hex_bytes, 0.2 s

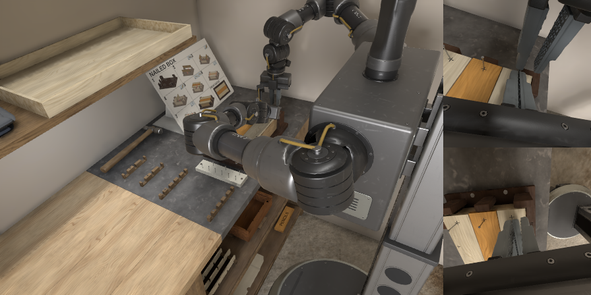R 160 656 1104, 0 100 0, 91 0 -41, 14. L 144 689 1096, 36 48 80, 91 0 -42, 1. Base. Camera 1589, -5 62 78, 100 9 0

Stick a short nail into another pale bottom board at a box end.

800800800800800800E068028077F37F47FC802FFF800800800
